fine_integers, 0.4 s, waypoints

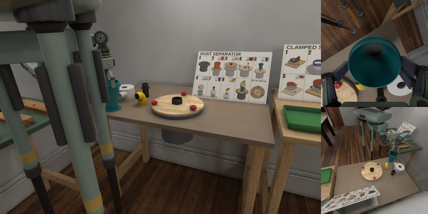R 528 -122 144, -1 0 -100, 88 47 -1, 114. Base. Camera -527 -283 437, 91 -10 -40, -13 -99 -5
52784,-12183,14389,-16133,-26909,67,11439,0,0,0

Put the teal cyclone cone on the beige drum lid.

52783,-12184,15744,-16132,-26911,52,10479,7,-3,0
